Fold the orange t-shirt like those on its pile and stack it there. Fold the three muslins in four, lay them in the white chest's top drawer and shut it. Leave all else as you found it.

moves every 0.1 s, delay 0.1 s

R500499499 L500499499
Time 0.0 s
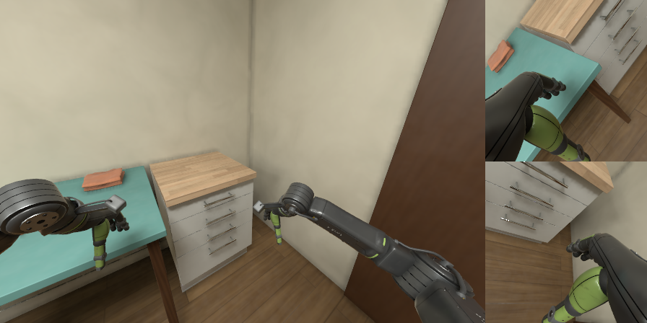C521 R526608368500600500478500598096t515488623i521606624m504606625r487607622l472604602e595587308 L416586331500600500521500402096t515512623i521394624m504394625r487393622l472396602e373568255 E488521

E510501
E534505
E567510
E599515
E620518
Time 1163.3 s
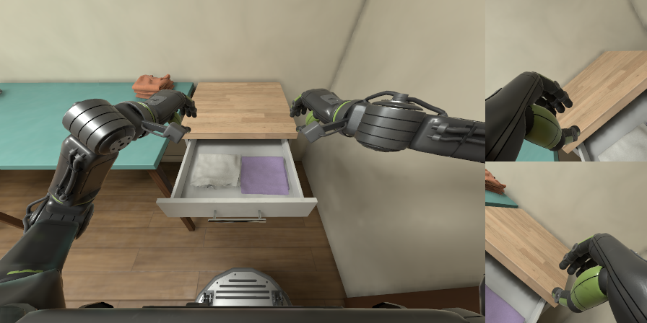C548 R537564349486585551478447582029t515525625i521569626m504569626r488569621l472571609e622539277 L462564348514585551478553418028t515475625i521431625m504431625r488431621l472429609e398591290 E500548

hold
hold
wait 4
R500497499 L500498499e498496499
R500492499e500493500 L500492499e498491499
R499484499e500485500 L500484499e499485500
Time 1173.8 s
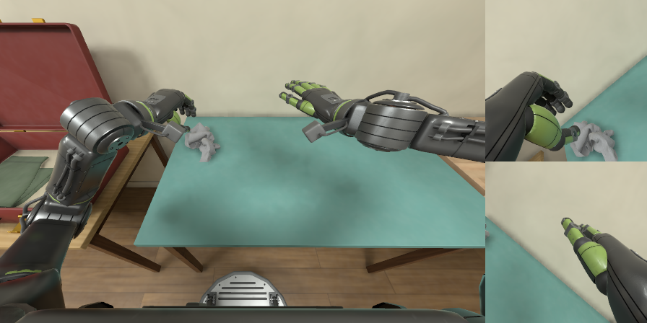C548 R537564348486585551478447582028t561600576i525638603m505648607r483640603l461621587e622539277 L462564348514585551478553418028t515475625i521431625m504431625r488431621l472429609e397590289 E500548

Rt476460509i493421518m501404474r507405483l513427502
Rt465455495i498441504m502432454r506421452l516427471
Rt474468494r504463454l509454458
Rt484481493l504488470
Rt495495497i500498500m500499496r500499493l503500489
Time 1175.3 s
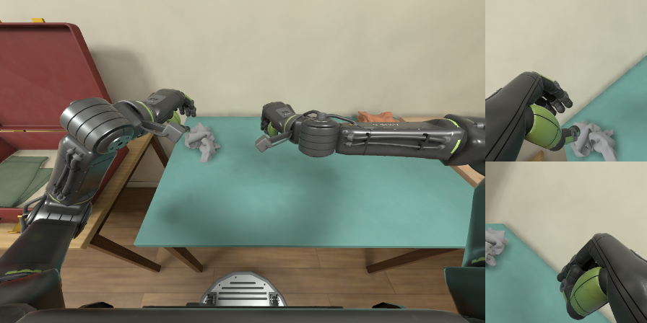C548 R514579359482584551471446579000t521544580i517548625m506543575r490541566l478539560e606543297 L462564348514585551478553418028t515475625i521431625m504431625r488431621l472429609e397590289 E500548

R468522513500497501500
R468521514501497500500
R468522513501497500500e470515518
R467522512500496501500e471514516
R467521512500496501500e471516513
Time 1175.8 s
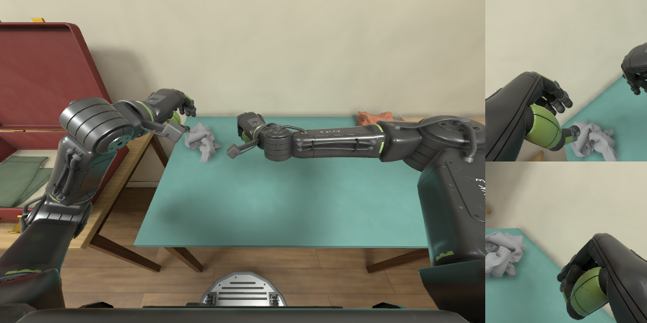C548 R496591367479584550467446577000t521544580i517548625m506543575r490541566l478539560e591551308 L462564348514585551478553418028t515475625i521431625m504431625r488431621l472429609e397590289 E500548

R467522512501496500500e469517512
R467522511501496500500e469518510
R468524511500497500500e469519508
R468523512500497500500e469516506
R469524512501497500500e468517504
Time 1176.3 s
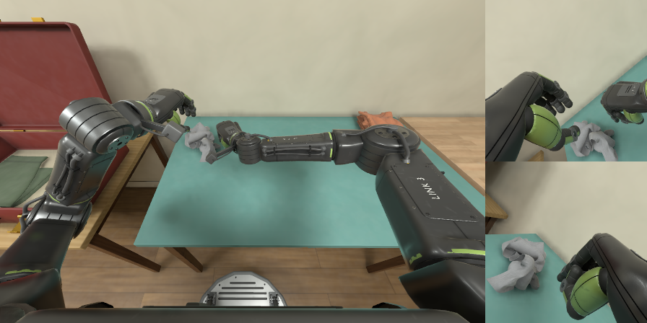C548 R477604374475584548461446575000t521544580i517548625m506543575r490541566l478539560e574560314 L462564348514585551478553418028t515475625i521431625m504431625r488431621l472429609e397590289 E500548

R471525512501497501500e468519502
R474526512
R477527513500499500500
R480529514
R483531514
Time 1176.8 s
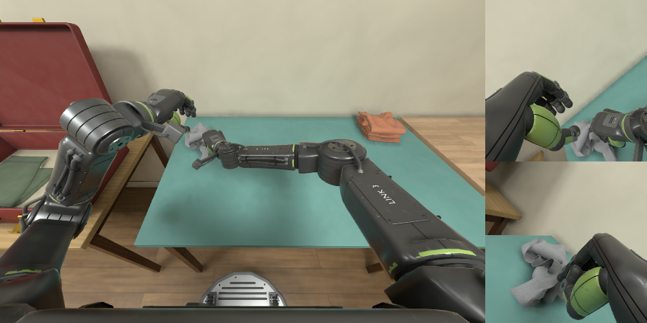C548 R462620381474584547458446573000t521544580i517548625m506543575r490541566l478539560e556571315 L462564348514585551478553418028t515475625i521431625m504431625r488431621l472429609e397590289 E500548

R488526511
R493518508e482520492
R498509504e491514494
hold
hold
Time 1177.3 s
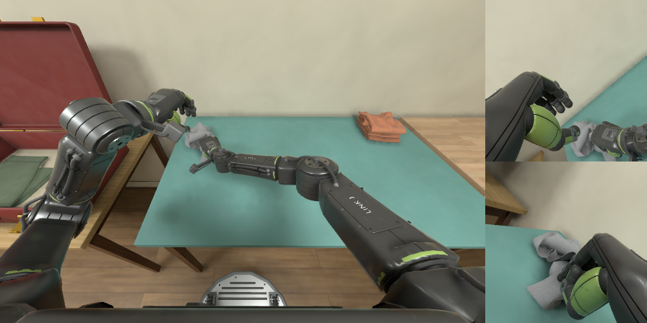C548 R456631386473584547458446573000t521544580i517548625m506543575r490541566l478539560e545581311 L463564348514585551478553418028t515475625i521431625m504431625r488431621l472429609e398590289 E500548

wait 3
R502498500
hold
hold
R501498499
hold
hold
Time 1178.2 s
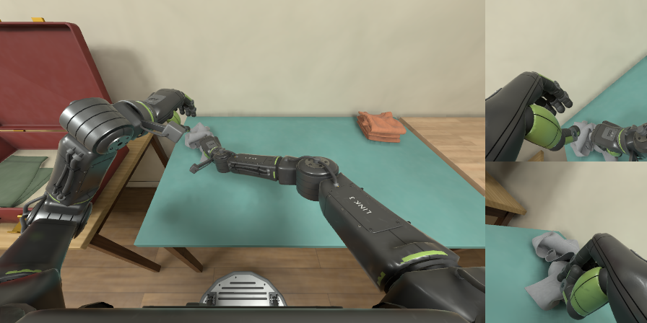C548 R457630386473584547459446573000t521544580i517548625m506543575r490541566l478539560e545581311 L463564348514585551478553418028t515475625i521431625m504431625r488431621l472429609e398590289 E500548

R501501499
R501504499e498509496
R500506499e497512494
R501506499
R501505499
R501505499
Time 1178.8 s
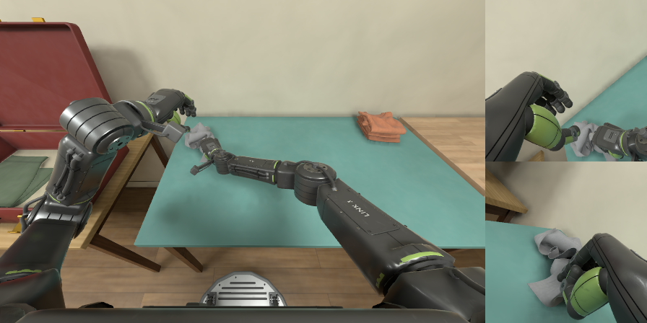C548 R457633387473584547458446573000t521544580i517548625m506543575r490541566l478539560e544585309 L463564348514585551478553418028t515475625i521431625m504431625r488431621l472429609e398590289 E500548

R501503498
hold
hold
hold
R501499499
R501501500501500501500
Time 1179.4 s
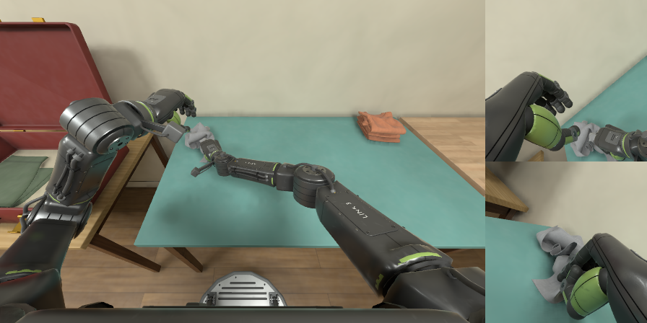C548 R457635386473584547459446573000t521544580i517548625m506543575r490541566l478539560e544586309 L463564348514585551478553418028t515475625i521431625m504431625r488431621l472429609e398590289 E500548

R500502499
R500502499
R501502499
R501503499
R501502499
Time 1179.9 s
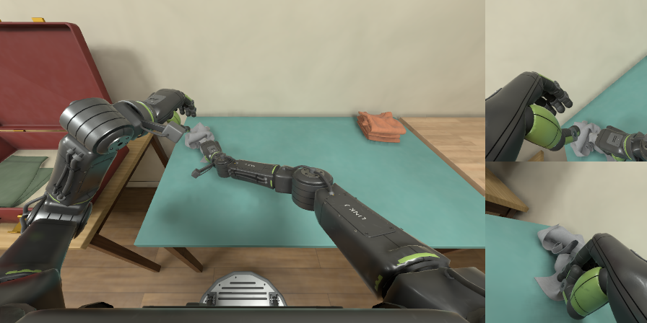C548 R457637387473584548459445573000t521544580i517548625m506543575r490541566l478539560e543587308 L463564348514585551478553418028t515475625i521431625m504431625r488431621l472429609e398590289 E500548

R501502499
R501502499
R500502499
R500502499
R501499499
